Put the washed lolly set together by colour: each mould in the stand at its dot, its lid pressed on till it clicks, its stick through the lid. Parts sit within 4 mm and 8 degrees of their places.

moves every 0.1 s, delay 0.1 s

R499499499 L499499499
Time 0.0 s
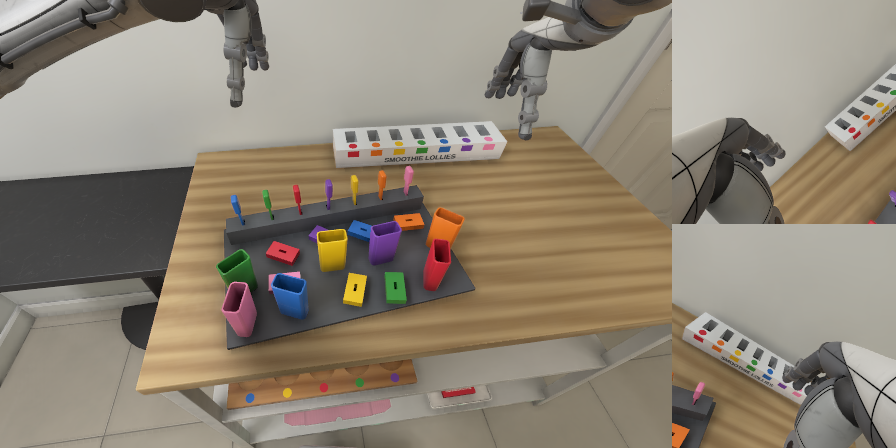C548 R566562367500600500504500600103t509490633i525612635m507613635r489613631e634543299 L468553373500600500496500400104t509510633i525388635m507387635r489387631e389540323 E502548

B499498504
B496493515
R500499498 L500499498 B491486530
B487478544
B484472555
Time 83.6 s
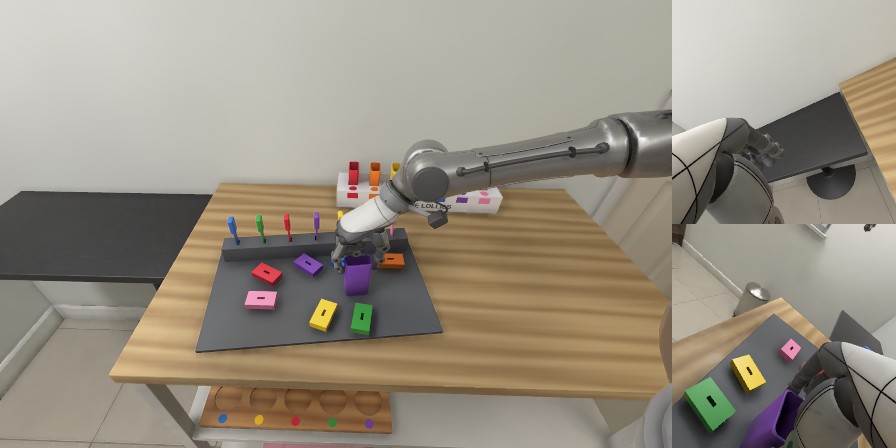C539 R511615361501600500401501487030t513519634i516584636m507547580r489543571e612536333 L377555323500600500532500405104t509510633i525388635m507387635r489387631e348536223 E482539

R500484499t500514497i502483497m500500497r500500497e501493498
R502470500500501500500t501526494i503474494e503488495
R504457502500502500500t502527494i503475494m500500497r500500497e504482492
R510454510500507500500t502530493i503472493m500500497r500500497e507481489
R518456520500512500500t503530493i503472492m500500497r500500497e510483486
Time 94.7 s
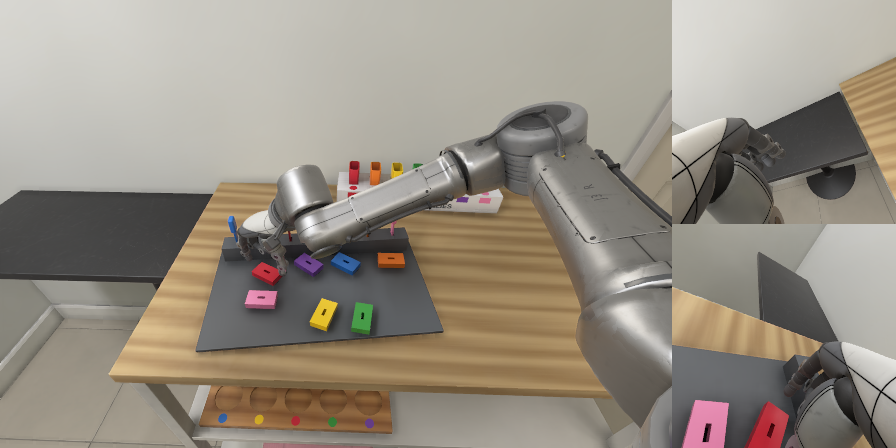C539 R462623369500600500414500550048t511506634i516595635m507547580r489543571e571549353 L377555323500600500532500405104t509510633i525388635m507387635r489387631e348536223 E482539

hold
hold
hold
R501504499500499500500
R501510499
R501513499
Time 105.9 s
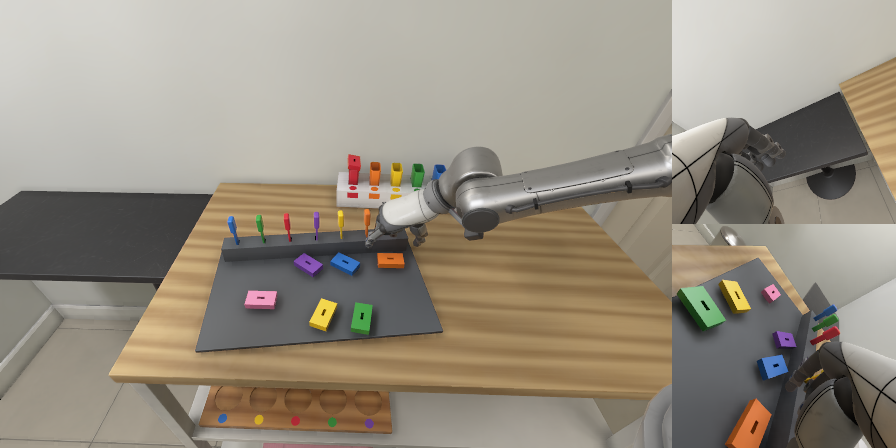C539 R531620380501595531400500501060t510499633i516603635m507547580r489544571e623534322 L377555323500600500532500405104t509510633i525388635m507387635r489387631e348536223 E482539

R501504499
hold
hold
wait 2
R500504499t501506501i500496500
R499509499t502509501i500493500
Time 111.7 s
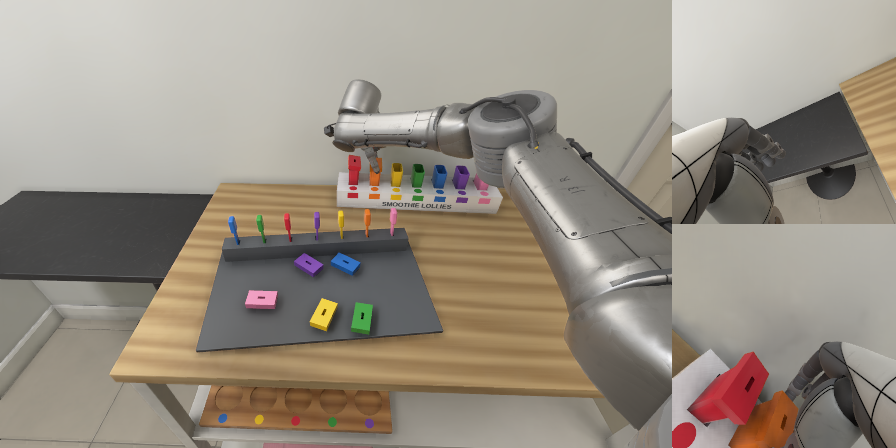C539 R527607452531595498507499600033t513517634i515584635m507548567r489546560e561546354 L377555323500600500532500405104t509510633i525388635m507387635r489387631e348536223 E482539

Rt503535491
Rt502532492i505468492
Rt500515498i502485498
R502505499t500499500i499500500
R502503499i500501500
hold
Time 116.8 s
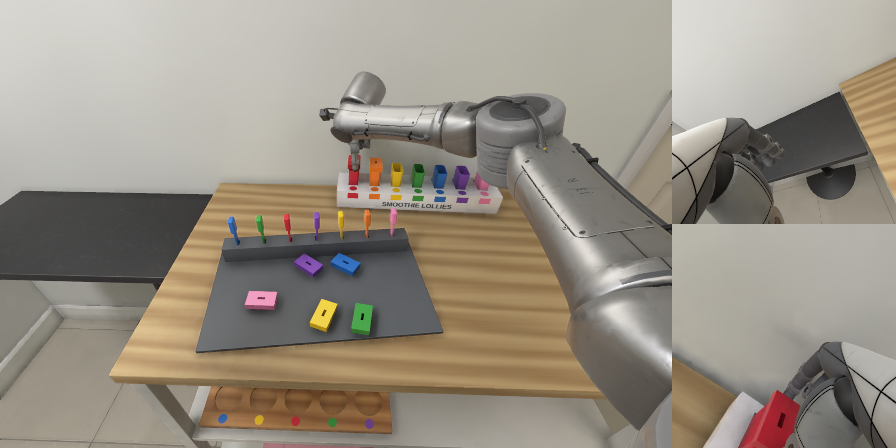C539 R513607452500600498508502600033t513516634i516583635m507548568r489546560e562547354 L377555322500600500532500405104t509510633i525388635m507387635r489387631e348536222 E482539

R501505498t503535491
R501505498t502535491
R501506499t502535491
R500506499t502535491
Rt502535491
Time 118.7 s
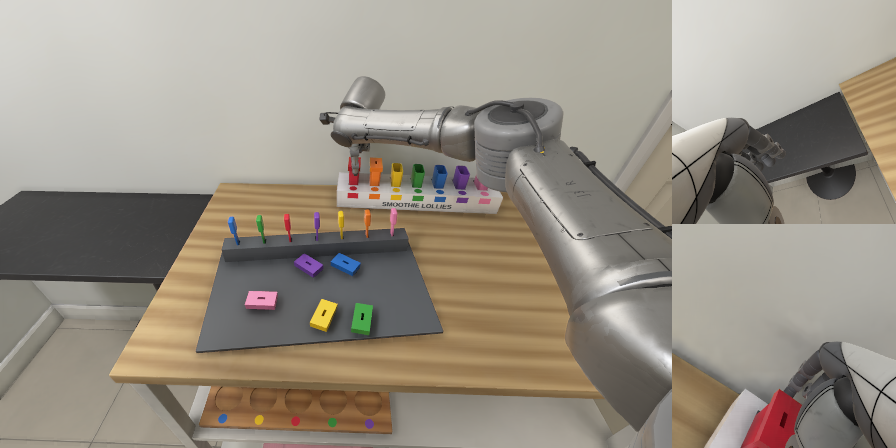C539 R513608452500600498508502600045t512509634i516592635m507547571r489545563e562548354 L377555322500600500532500405104t509510633i525388635m507387635r489387631e348536222 E482539

R500477490500501500500t499493500i500508500m500499506r500500505
R498475480e512481497
R495478464500502500500r500500502
R493483449500504500500m499500501
R491489441500505500500
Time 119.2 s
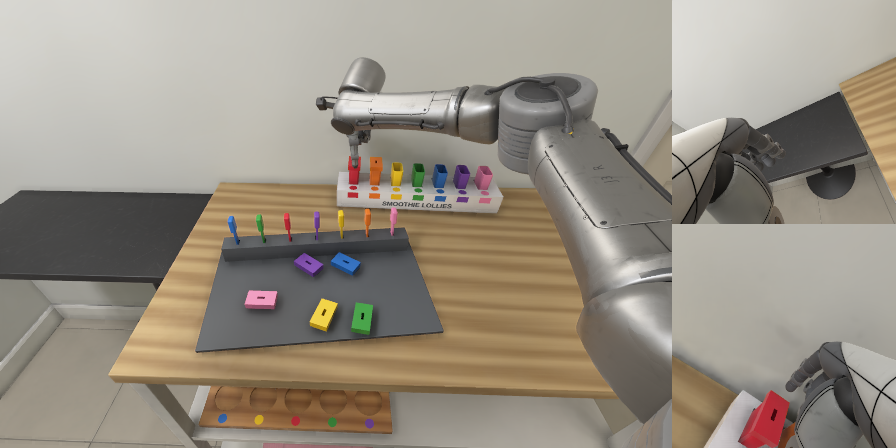C539 R511598444500600499510501599059t510500634i516603635m507547579r489544571e570539352 L377555322500600500532500405104t509510633i525388635m507387635r489387631e348536222 E482539

R491494438499504500500m500500501
R490498437498504500500e516490494
R490501438498505500500e511491495
R490503438499505500500e506494497
R490505437499504500500e504496498
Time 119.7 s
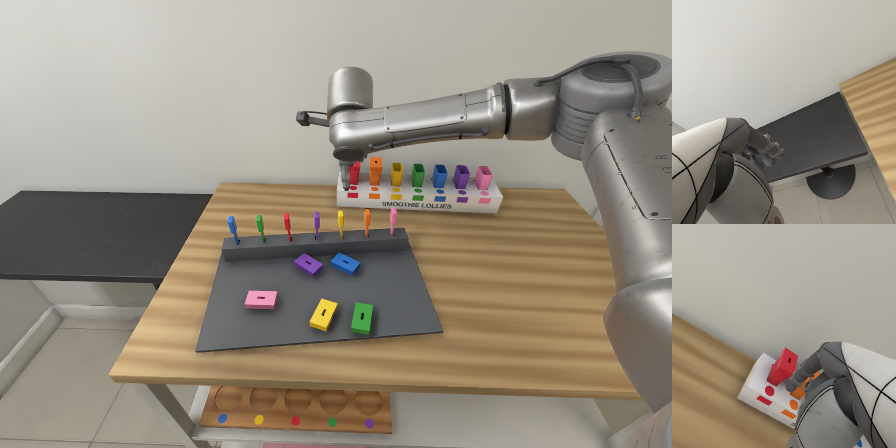C539 R506595413500600500519500598059t510499634i516603635m507547580r489544571e583533348 L377555323500600500532500405104t509510633i525388635m507387635r489387631e348536223 E482539

R490507438499504500500
R490509438498505500500
R490512438498505499500
R490515439499504499500e483504506
R490518440499504499500
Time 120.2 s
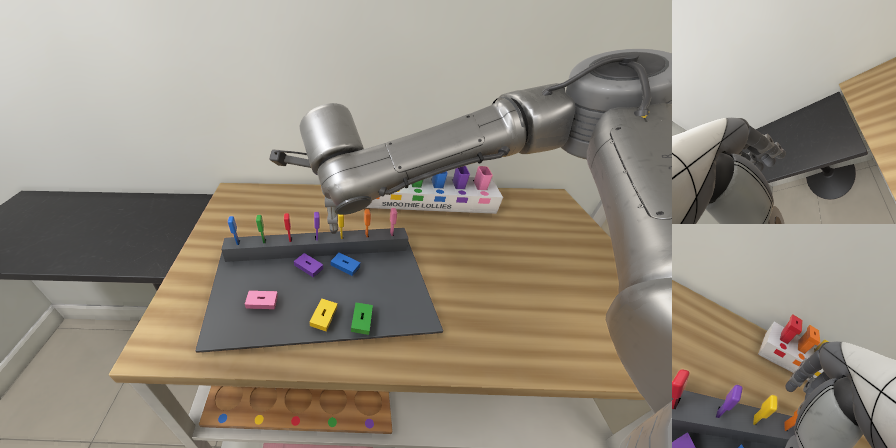C539 R501599380499600500527500596059t510499634i516603635m507547580r489544571e583533348 L377555323500600500532500405104t509510633i525388635m507387635r489387631e348536223 E482539

R490521441499504500500
R491527445499504500500
R492532451499504499500e468523510
R495534462e473525508
R497532475499502499500e479524505
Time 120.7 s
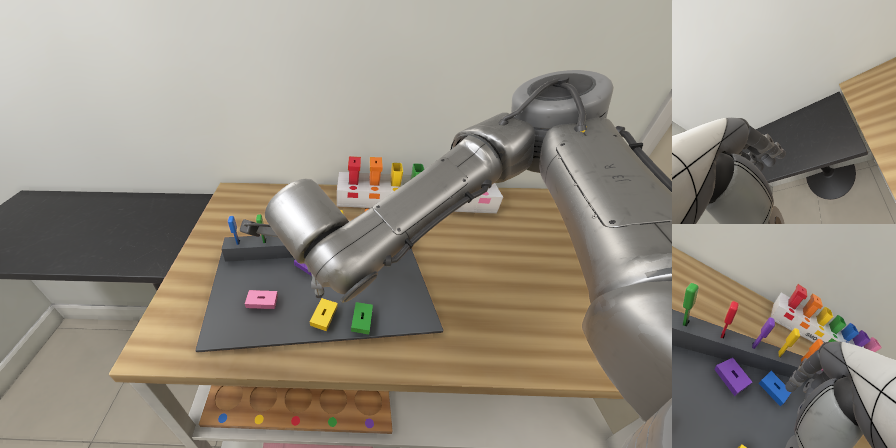C539 R496611351500600501534499594059t510499634i516603635m507547580r489544571e569540353 L377555323500600500532500405104t509510633i525388635m507387635r489387631e348536223 E482539

R499525486499501500500
R500516494
R501507498
hold
hold
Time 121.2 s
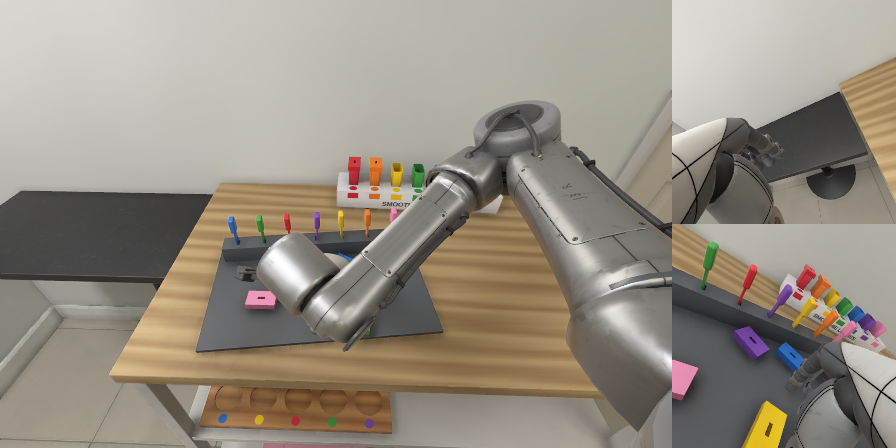C539 R495623344500600500535500594059t510499634i516603635m507547580r489544571e563549354 L377555323500600500532500405104t509510633i525388635m507387635r489387631e348536223 E482539

hold
R501505499t500503500i500496500
R501510499t501506500i500492500
R501513499t501509500i500490500
R501513500t502510500i500489500
R501510500t502511500i500489500
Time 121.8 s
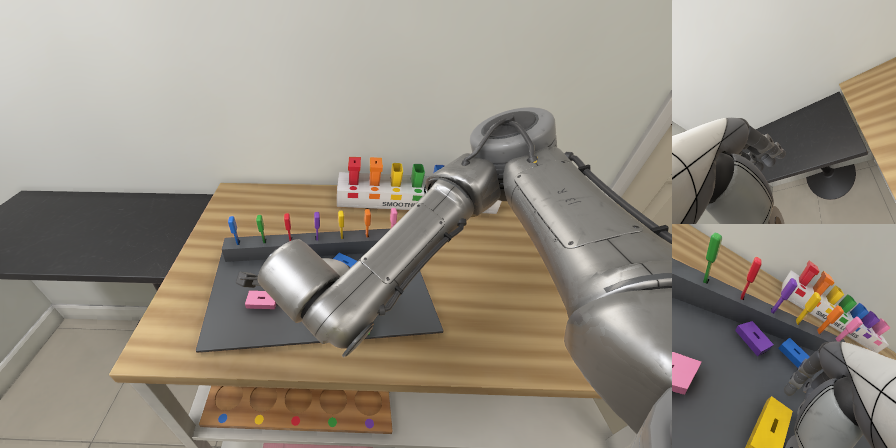C539 R495627344500600500535500594050t511505634i516595635m507547580r489544571e563552354 L377555323500600500532500405104t509510633i525388635m507387635r489387631e348536223 E482539

R501506500t502511500i500489500
R501503499t502510500i500489500
R501499499t500503500i501495500
R502492499t500515498i502483497m500500497r500500498
R503483502t502528494i504470493r500500497
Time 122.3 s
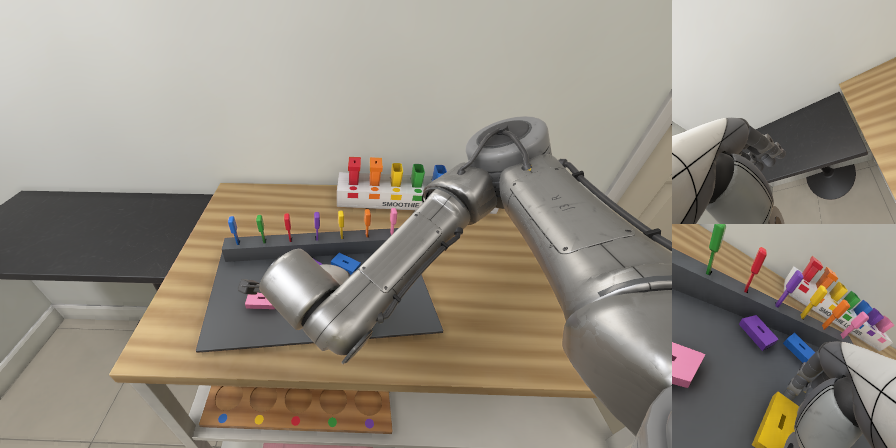C539 R494630344500600500535500594035t513515634i516585636m507547580r489544571e563555354 L377555323500600500532500405104t509510633i525388635m507387635r489387631e348536223 E482539

R506469510500499500500t503534492i504467491m500500496r500500497e512474498
R511459520500498500500t503535491i504466490m500500497r500500497e524463496
R517458533500497500500t503535492i503465490m500500497r500500497
R521463542500497500500t503534492m500500497r500500497
R524470549500497500500t503534491m500500497r500500497
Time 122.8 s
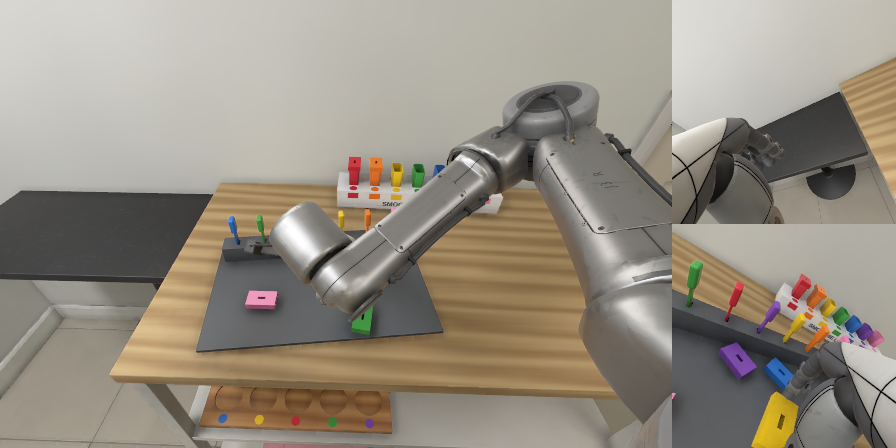C539 R499614353500600500533500595033t513516634i517583635m507547575r489544566e573541352 L377555323500600500532500405104t509510633i525388635m507387635r489387631e348536223 E482539

R525475551500496500500t503535491m500500497r500501497
R526479552500495500500t503535491m500500497r500501497
R527481553501496501500t503535491m500500497e529490486
R527484554501496501500t502535491m500501497r500501498e522492488
R527487554501496500500t502535491e517496491
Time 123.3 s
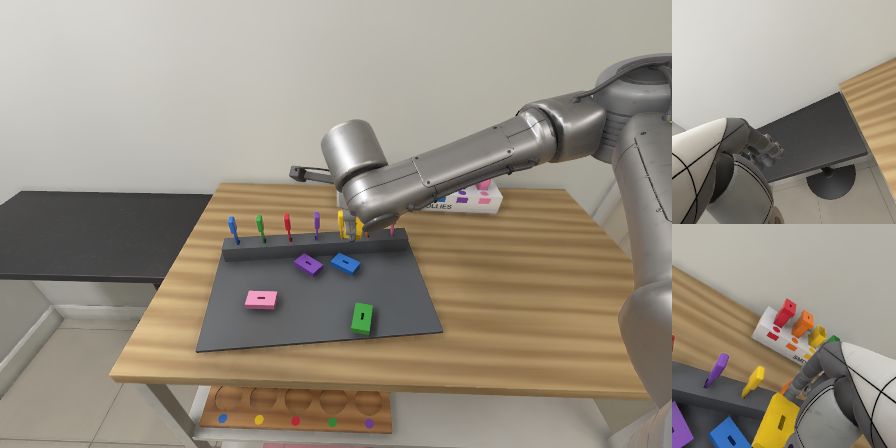C539 R511601380500600499526501597033t513516634i515583635m507547570r489545562e592532344 L377555323500600500532500405104t509510633i525388635m507387635r489387631e348536223 E482539

R527490555501495500500t502535491m500501498r500501499e512501494
R527491555501495500500t502535491m500501499r500501499e508502496
R527493555501496501500t502535491e503503499
R527495556502496501500t502535491e498504502
R527497556502496500500t502535491
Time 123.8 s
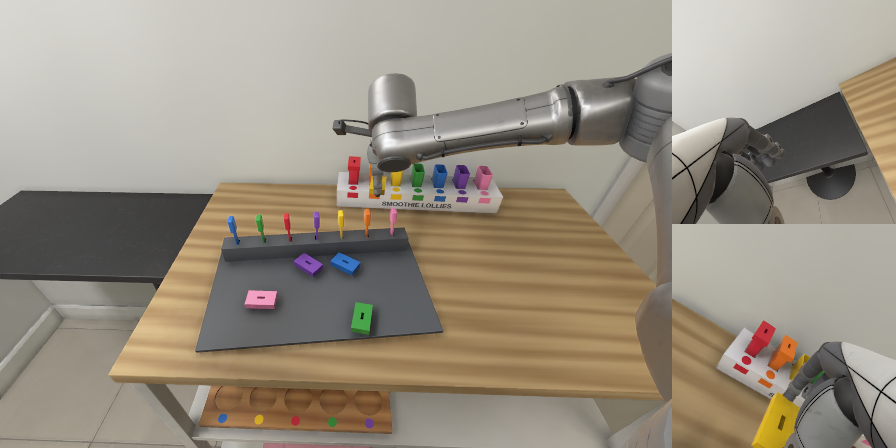C539 R525595410500600498517502598034t513516634i515583635m507549568r489546560e598531341 L377555323500600500532500405104t509510633i525388635m507387635r489387631e348536223 E482539

R527499555501496500500t502535491
R526502554501496500500t502535491
R525504552502496500500t502535491
R521508544502496500500t501535491
R516511534t501535491
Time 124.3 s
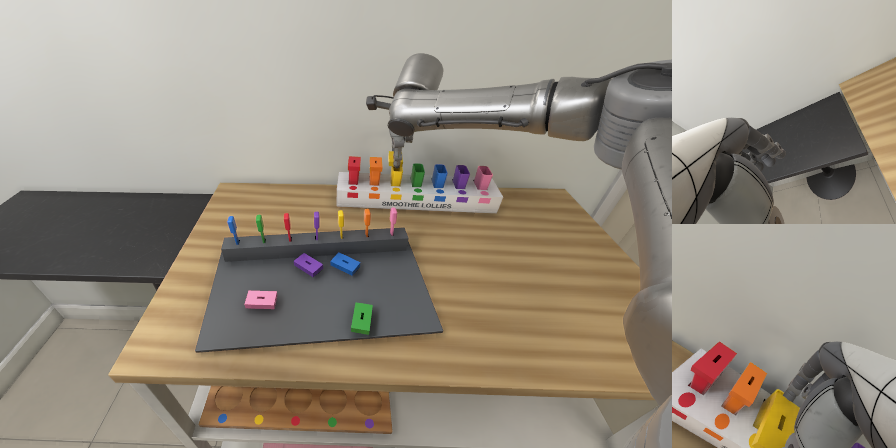C539 R539595440500600499509501600034t513516634i515583635m507549568r489546560e593535344 L377555323500600500532500405104t509510633i525388635m507387635r489387631e348536223 E482539

R509512521501499500500t501535491
R504511509501499500500t501535491
R501507502t501535491
Rt501535491
Rt501535491
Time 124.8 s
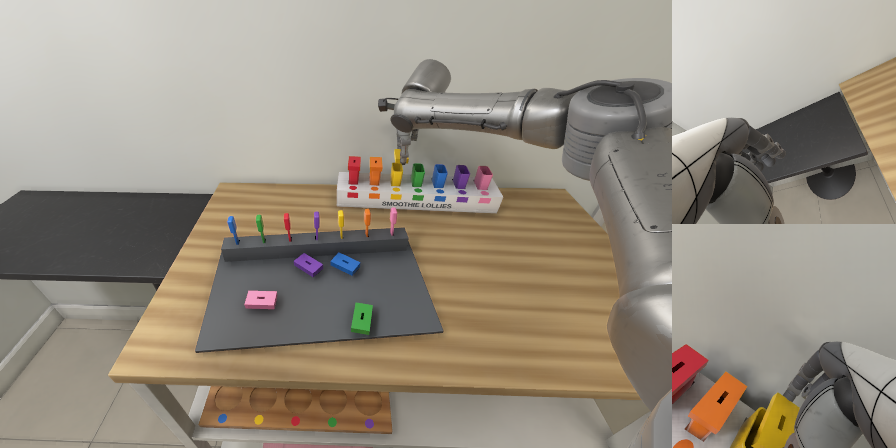C539 R544600450500600499506501600034t513516634i515583635m507549568r489546560e588540347 L377555322500600500532500405104t509510633i525388635m507387635r489387631e348536222 E482539

Rt501535491
Rt501535491
Rt501535491
R500501499t501535491
R498504499t500535491e493501503
R497507500t500535491
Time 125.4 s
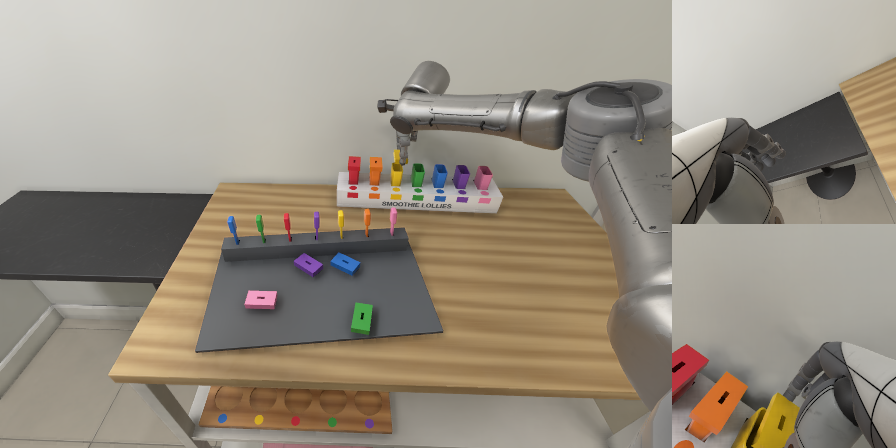C539 R543600450500600500506500600034t513516634i515583635m507549568r489546560e587540347 L377555322500600500532500405104t509510633i525388635m507387635r489387631e348536223 E482539

R497507500t500535491
R499507499t500535491
R500505498t500535491
R501504498t500535491
R501504499t500535491
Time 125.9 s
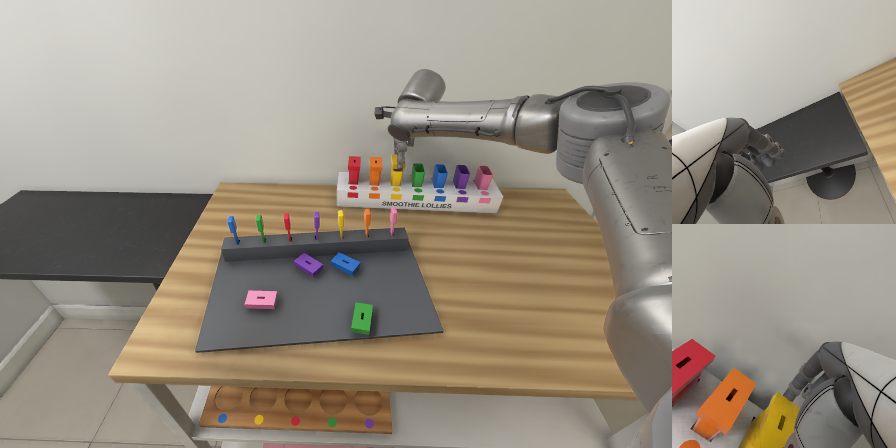C539 R542604451500600500506500600034t513516634i515583635m507549568r489546560e586541348 L377555322500600500532500405104t509510633i525388635m507387635r489387631e348536223 E482539

R501504499t500535491
R500504499t500535491
R500504499t500535491
R500506499t500535491
R500507499t500535491
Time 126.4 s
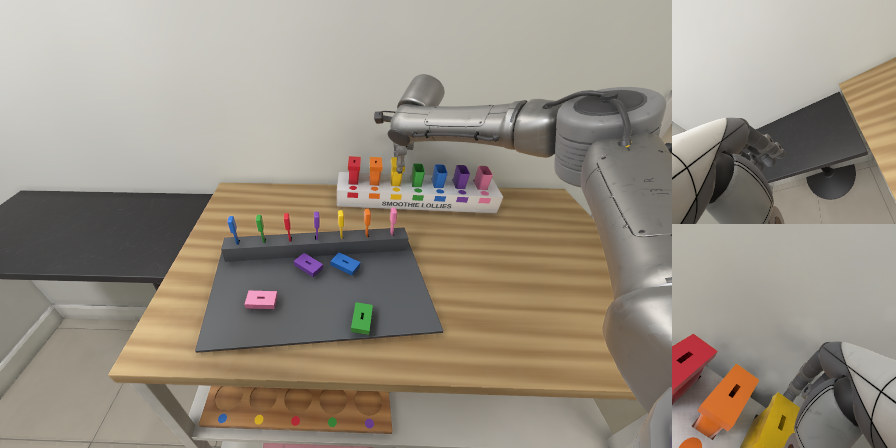C539 R542607451500600500506500600034t513516634i515583635m507549568r489546560e586543348 L377555322500600500532500405104t509510633i525388635m507387635r489387631e348536223 E482539

R501507499t500535491
R501507499t500535491
Rt499535491
Rt499535491
Rt499535491
Rt499535491
Rt499518497i503482497
R501505499t500500501i500499500
R501504499t500499500i500501500
R501503499
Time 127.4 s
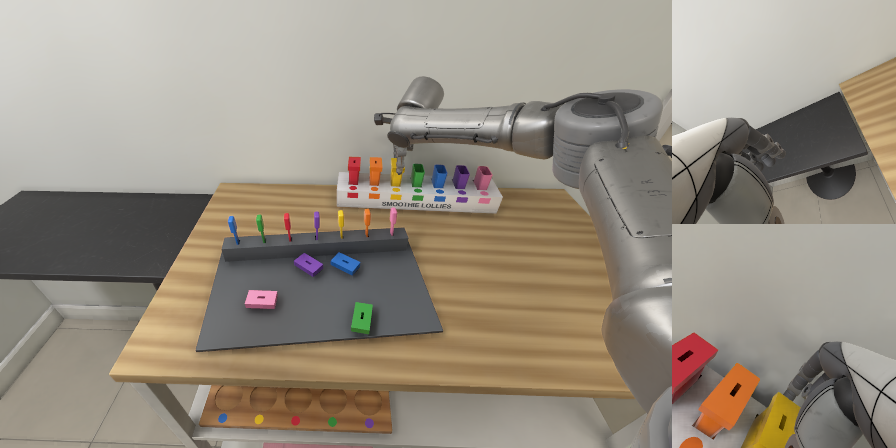C539 R542607451500600500506500600035t513514634i515584635m507549568r489546560e586544349 L377555323500600500532500405104t509510633i525388635m507387635r489387631e348536223 E482539

R501499498t500501500i500501500
Rt500501500
R500496498t500497500i500505500m500500501r500500501
R500497499t499494499i501509500m500499506r500498505
R500493499t499491500i501511500r500497507
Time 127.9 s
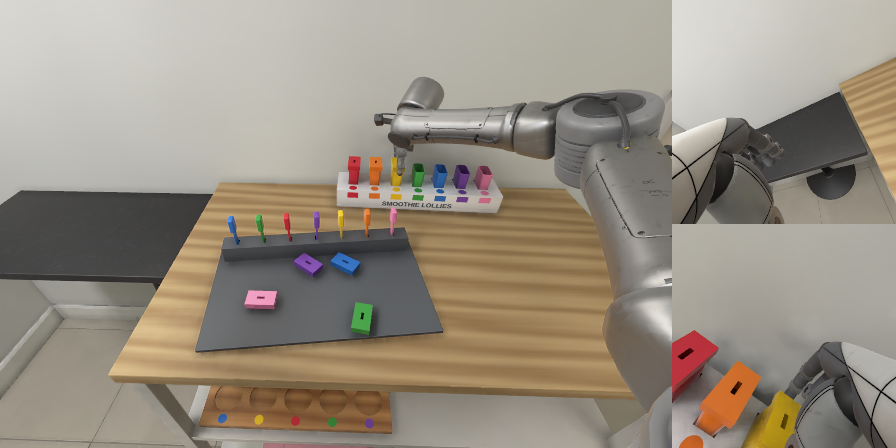C539 R542608451500600500506500600039t512512634i515587635m507549568r489546560e586543348 L377555322500600500532500405104t509510633i525388635m507387635r489387631e348536223 E482539

R500487499t499491500i501510500m500500506r500497507
R499482494t498491500i500509500m500500506r500499506
R497481485500501498500i500506500m500499506
R493483470500501495500e511485494
R487488455499501493500t500499500r500500501e513482492
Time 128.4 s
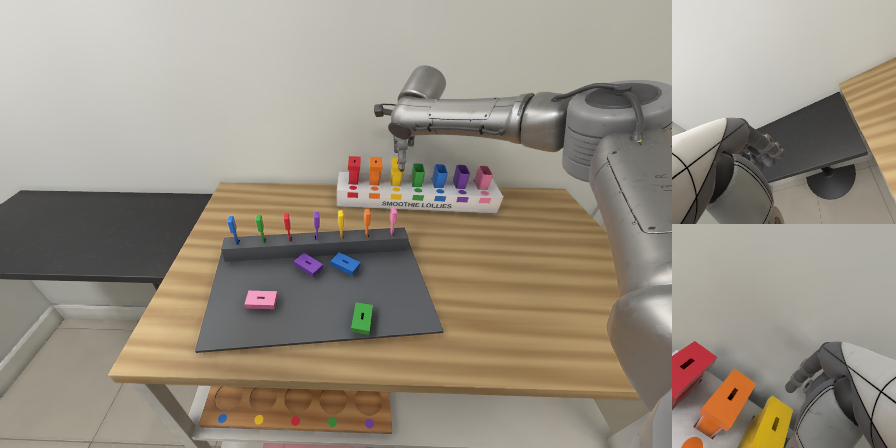C539 R542601448501600500507500600059t510500634i516602635m507547578r489543570e588540347 L377555322500600500532500405104t509510633i525388635m507387635r489387631e348536222 E482539

R483492445499502491500m500500501r500500501e512484492
R482496441499502491500e508487494
R481498440498502491500e501487497
R481500439497502490500
R482502439497502490500
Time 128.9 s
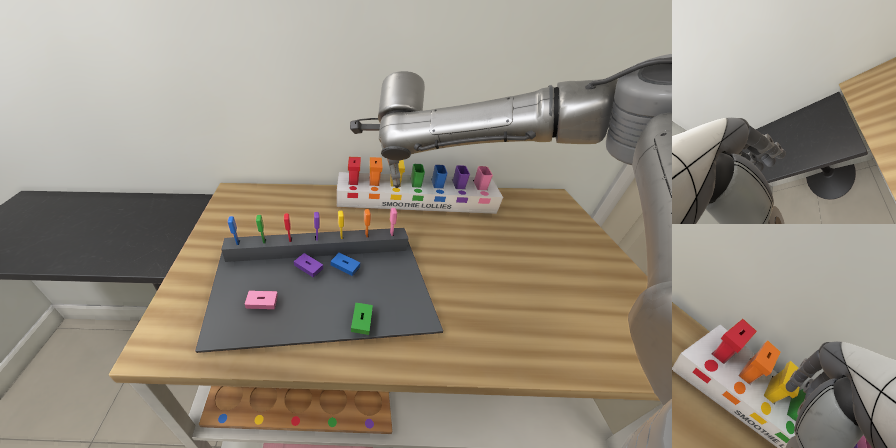C539 R534598421516599500510498599060t510499634i516603635m507547580r489543571e595531342 L377555323500600500532500405104t509510633i525388635m507387635r489387631e348536223 E482539

R482503439497502490500
R482505439497502490500
R481507440497502490500e478495509
R481509440497502490500e472495511
R482511441497502490500e466499513
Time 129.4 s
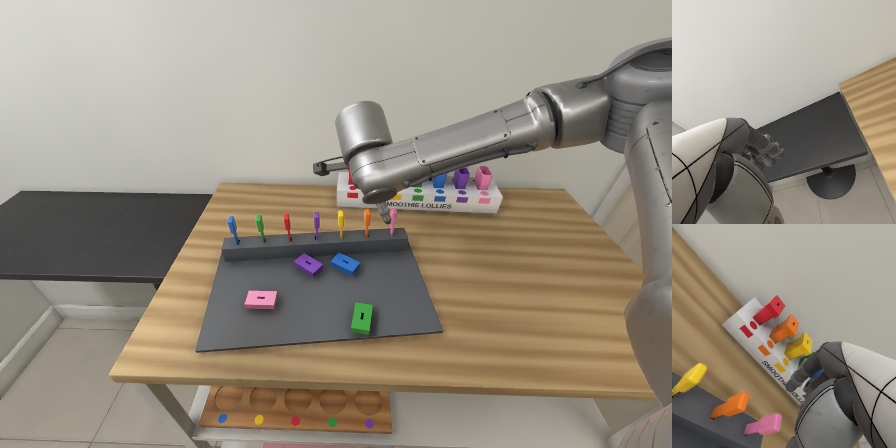C539 R525599389532595497513499599060t510499634i516603635m507547580r489543571e590528344 L377555323500600500532500405104t509510633i525388635m507387635r489387631e348536223 E482539

R482513441497502490500e456489512
R482517441497502490500e442473508
R482521443497502491500e430466503
R483526446497502491500e425475501
R487529455498502492500e433492501
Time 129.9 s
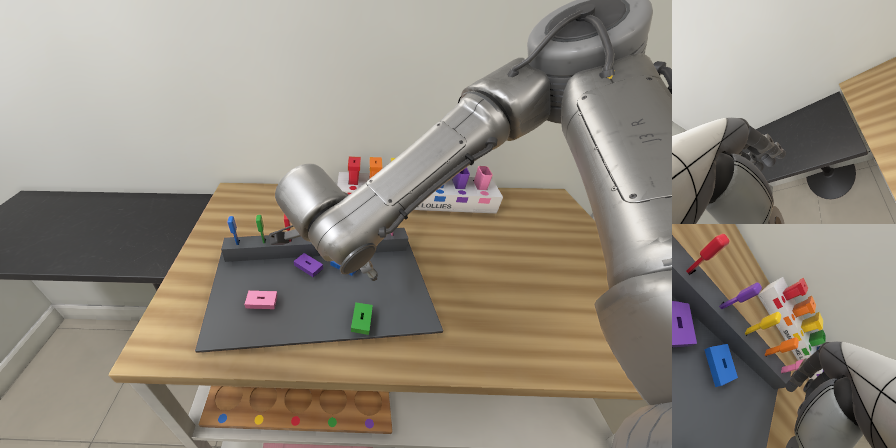C539 R516607358547588493516499599060t510499634i516603635m507547580r489543571e565519348 L377555323500600500532500405104t509510633i525388635m507387635r489387631e348536223 E482539

R492532467498502494500e449511503
R496529480e469519504
R499522490
R501512496
R501504498500500500500
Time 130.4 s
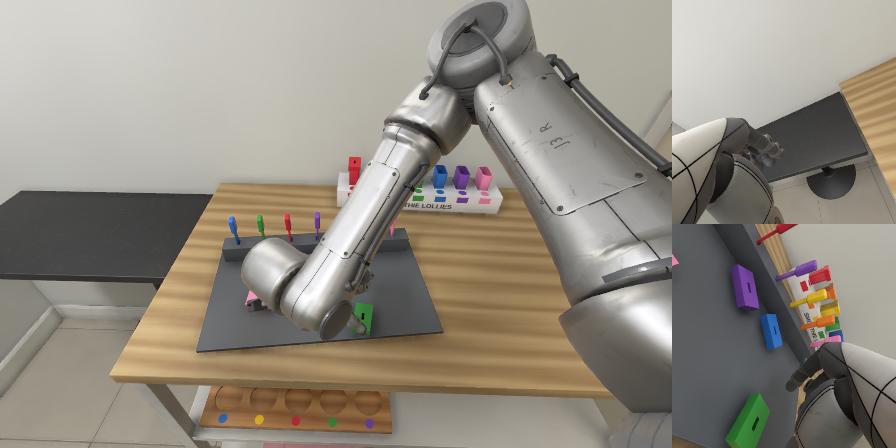C539 R512622343555583490518500598060t510499634i516603635m507547580r489543571e542522350 L377555323500600500532500405104t509510633i525388635m507387635r489387631e348536223 E482539

R500500499
hold
hold
hold
hold
R502499500
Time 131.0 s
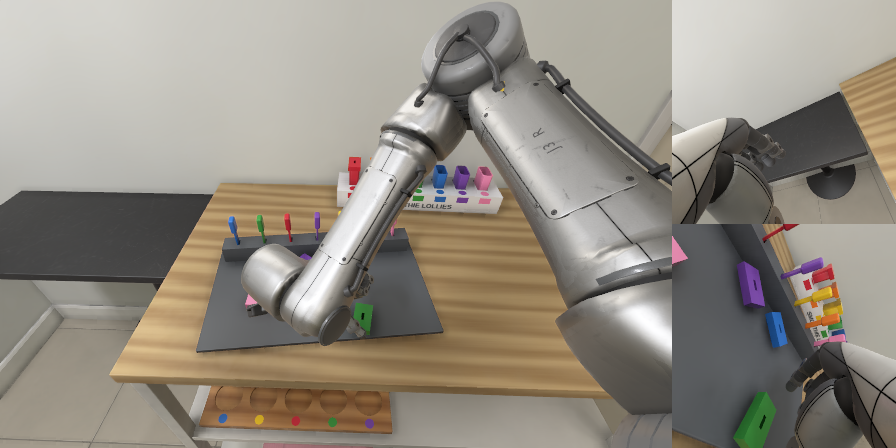C539 R512623343555583490518500598060t510499634i516603635m507547580r489543571e542523350 L377555323500600500532500405104t509510633i525388635m507387635r489387631e348536223 E482539

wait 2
R501500500
hold
Rt500502500i500497500
R501504499t501506500i500494500
R501510499t501509500i500491500
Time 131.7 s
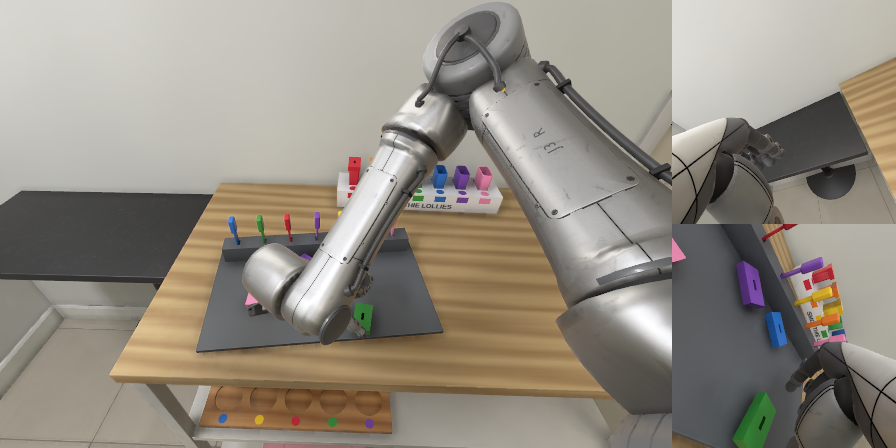C539 R512624343555583490518500598058t510500634i516601635m507547580r489543571e542523350 L377555323500600500532500405104t509510633i525388635m507387635r489387631e348536223 E482539

R501513499t501510500i500490500
R501514499t502510500i501490500
R501511500t502511500i501489500
R502506500t502511500i500489500
R502502499t502509500i500489500
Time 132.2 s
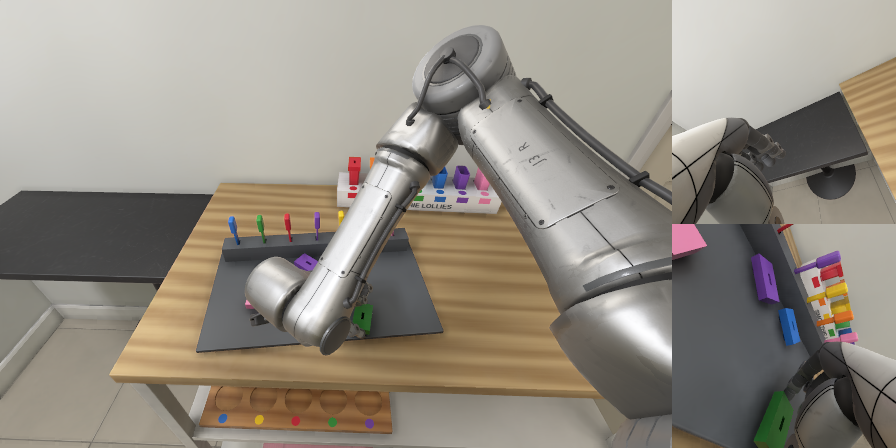C539 R512630343555583490518500598036t513514634i517586635m507547580r489543571e540529351 L377555323500600500532500405104t509510633i525388635m507387635r489387631e348536223 E482539

R501499499t500504500i501494500
R501493499t500517498i502481497m500500497r500501497
R503484501t502530494i504469492r500500497
R506470510t502534492i503467491m500500496r500500497
R510459521t503536491i504466490m500500497r500500497
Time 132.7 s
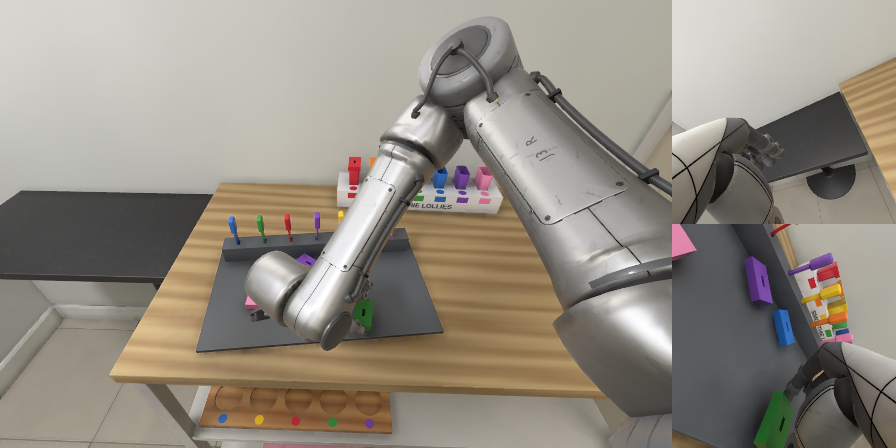C539 R513626344555583490518500598033t513515634i517583635m507547577r489544569e542527351 L377555323500600500532500405104t509510633i525388635m507387635r489387631e348536223 E482539

R516458532499499500500t503536491m500500497r500500497
R520464542t503535491m500500497r500500497e538473490
R522470549500498500500t503535491m500500497r500501497
R523474551501498500500t503535491m500500497r500501497
R524479552501498500500t503535491m500500497r500501497
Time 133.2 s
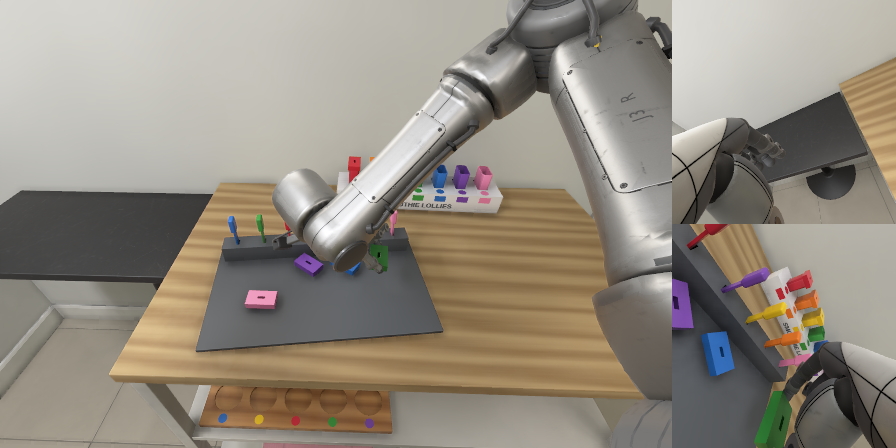C539 R521606365555583490516501599033t513516634i519583636m507547573r489544564e560511346 L377555323500600500532500405104t509510633i525388635m507387635r489387631e348536223 E482539

R525482554501498500500t503535491m500500497
R525485555501498500500t503535491m500501497r500501498e521500496
R526487555501498500500t503535491e516501497
R525489555501498500500t504535491r500502499e512505499
R525492555502498500500t504535491m500501499e509509501
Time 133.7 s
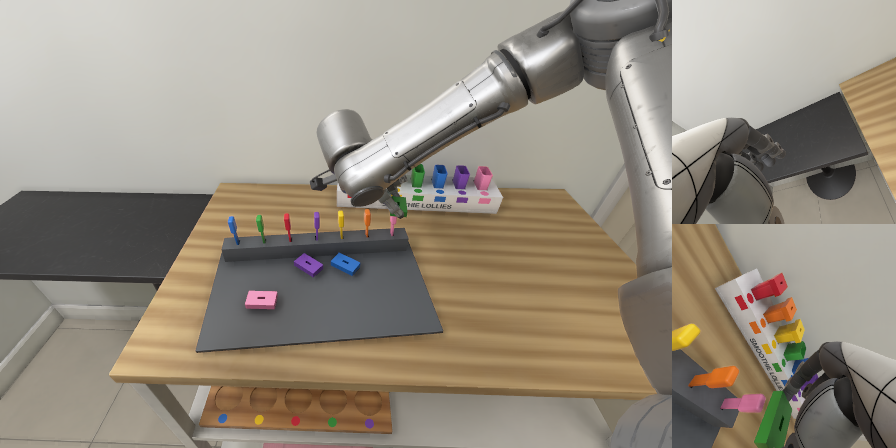C539 R534598394555583491513501599033t513516634i519583636m507548568r489546561e574510343 L377555323500600500532500405104t509510633i525388635m507387635r489387631e348536223 E482539

R525494556502497500500t504535491e505511503
R525494556t504535491e501512505
R526496556501498500500t504535491e497515507
R525499556501497500500t504535491e493519509
R524502555t504535491e489523511
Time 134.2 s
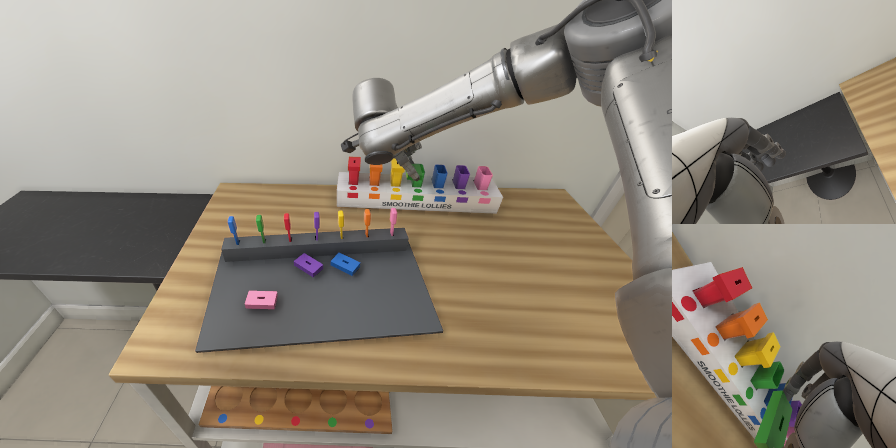C539 R547595424556583493510501599033t513516634i519583636m507549567r489547560e577514345 L377555323500600500532500405104t509510633i525388635m507387635r489387631e348536223 E482539

R523505552502498500500t505535491e485526512
R520508544502498500500t505535491e484528512
R515511534502498500500t505535491e484526510
R509511521t505535491
R504510510t505535491
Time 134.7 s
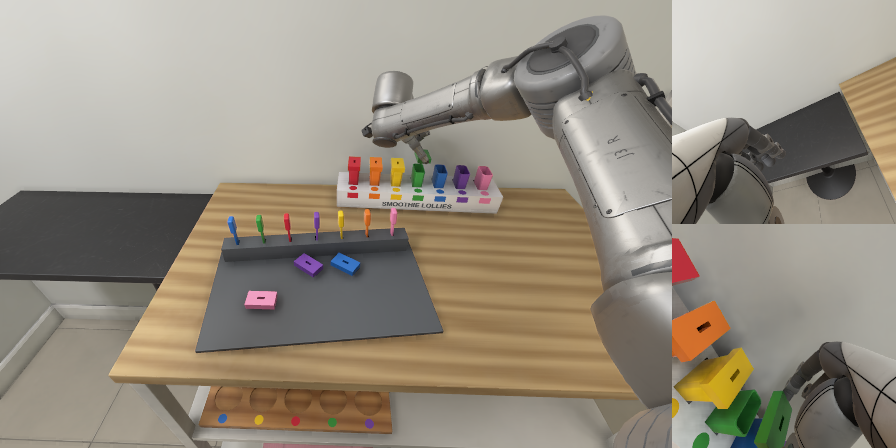C539 R557599447556583495508501600033t513516634i519583636m507549567r489547560e570526349 L377555322500600500532500405104t509510633i525388635m507387635r489387631e348536222 E482539

R500506503501499500500t505535491
R500502500t505535491
R500500499t505535491
hold
hold
hold
